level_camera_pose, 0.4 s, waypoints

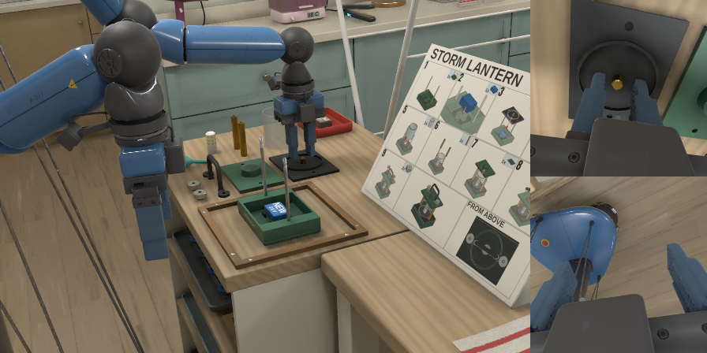R -165 379 720, 1 100 0, 10 0 -99, 94. L 38 505 1269, 0 100 0, -94 0 -35, 28. Base. Camera 539, -3 40 92, 100 8 0
R459595430501600500510500401094 L510626567500600500406500465028 B500500500

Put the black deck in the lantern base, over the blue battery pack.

L510630567500600500406500465028
